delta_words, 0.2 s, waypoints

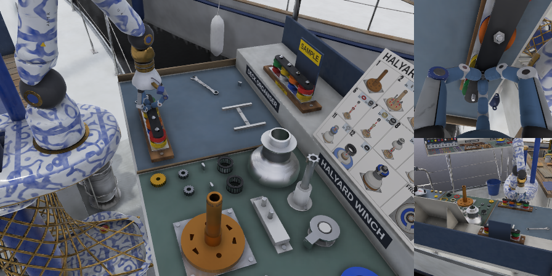R -186 641 885, 0 100 0, -99 0 -11, 8, tips 0 -12 131, 11 6 131, -10 6 132. Base. Camera 1577, 1 66 75, 100 -1 0

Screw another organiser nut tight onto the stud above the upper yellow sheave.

R right 0 cw 22 close 8t500511492i485492488m516491487 B500501500
